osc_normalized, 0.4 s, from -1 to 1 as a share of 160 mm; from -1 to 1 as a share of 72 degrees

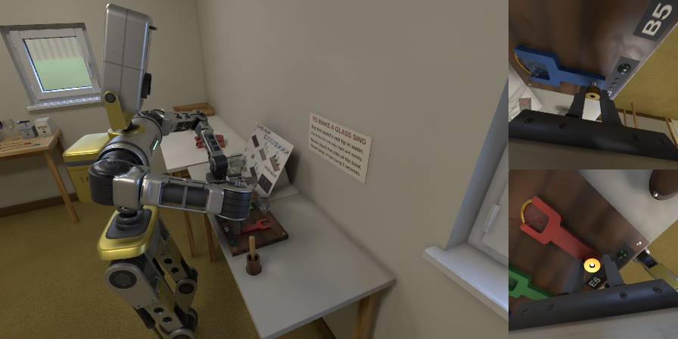R 353 20 52, 0 0 -100, -40 -91 0, 36. L 278 316 66, -12 47 -87, -97 -25 0, 26. Base. Camera 324 -833 746, 10 88 -46, 99 -14 -5

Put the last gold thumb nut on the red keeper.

[-0.002, -0.001, 0.002, 0.001, -0.001, 0.257, 0.35, 0.000, 0.000, 0.000, 0.000, 0.000, 0.000, 0.72, 0.000, 0.000, 0.000]
